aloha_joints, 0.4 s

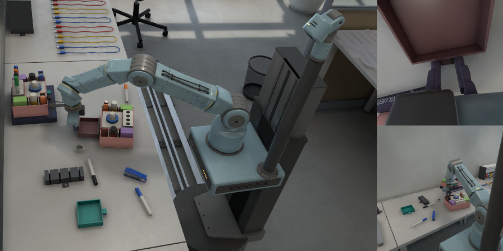R joints 12 63 -17 68 -2 67 142, 652 -221 27, -9 2 -100, 19 98 0, 21. Torso joints 477. Base. Camera 774 1123 1313, -32 -67 -67, -94 28 16
[0.211, 1.099, -0.289, 1.180, -0.028, 1.170, 2.485, 0.29, 0.477, 0.000, 0.000, 0.000]

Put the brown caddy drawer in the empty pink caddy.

[0.206, 1.065, -0.288, 1.266, -0.005, 1.113, 2.489, 0.00, 0.477, 0.000, 0.000, 0.000]
